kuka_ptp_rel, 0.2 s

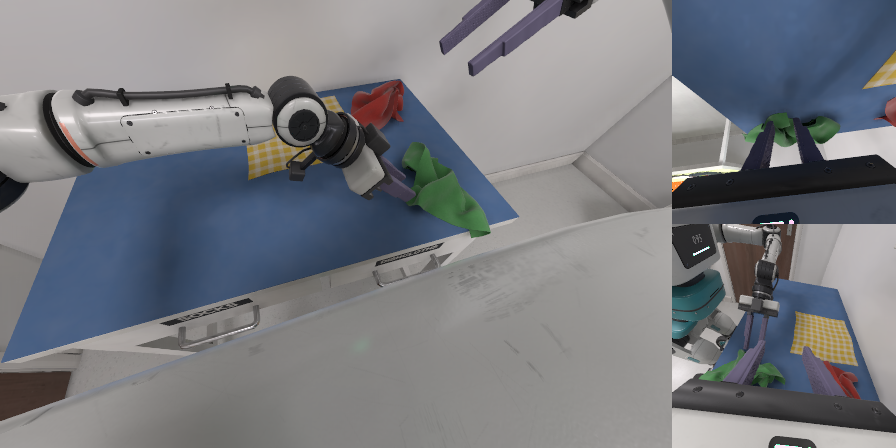R joints 83 62 -54 60 130 -110 106, 478 -354 972, 0 82 -58, 100 0 0, 69. L joints 92 3 -97 92 98 -38 -9, 377 -242 798, -5 -71 -71, 100 -7 0, 35. Torso joints 185. Base. Head -19 58. Camera 135 -22 1140, 50 -17 -85, -32 -95 0

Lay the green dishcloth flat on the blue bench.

R: PTP_REL {A1 0.06, A2 -0.02, A3 0.00, A4 -0.03, A5 -0.01, A6 -0.03, A7 0.04}
L: PTP_REL {A1 0.33, A2 -1.20, A3 -1.38, A4 -1.01, A5 0.56, A6 1.38, A7 -0.11}
